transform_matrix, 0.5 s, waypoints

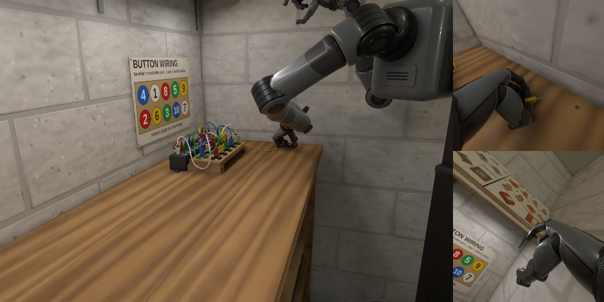R 532 59 1401, 68 46 -57, 47 33 82, 43, tips 17 6 119, 27 87 120, 6 44 75, -13 40 67. L 577 9 859, -3 -47 -88, -99 -14 10, 3, tips 18 -32 107, 25 -58 109, 6 -44 75, -13 -40 66. Base. Camera -442 959 1226, 82 -50 -27, -53 -85 -2
right matrix: -0.569 0.468 0.676 0.532 0.822 0.333 0.461 0.059 -0.009 0.819 -0.574 1.401; gripper: 0.043; thumb: 0.017 0.006 0.119; index: 0.027 0.087 0.120; middle: 0.006 0.044 0.075; ring: -0.013 0.040 0.067
left matrix: 0.167 -0.986 -0.026 0.577 -0.873 -0.136 -0.469 0.009 0.459 0.101 -0.883 0.859; gripper: 0.003; thumb: 0.018 -0.032 0.107; index: 0.025 -0.058 0.109; middle: 0.006 -0.044 0.075; ring: -0.013 -0.040 0.066
base: 0.000 0.000 0.000

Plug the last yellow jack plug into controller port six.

left matrix: 0.168 -0.986 -0.026 0.577 -0.872 -0.136 -0.470 0.009 0.459 0.101 -0.883 0.855; gripper: 0.000; thumb: 0.018 -0.036 0.106; index: 0.025 -0.054 0.107; middle: 0.006 -0.044 0.071; ring: -0.013 -0.040 0.063
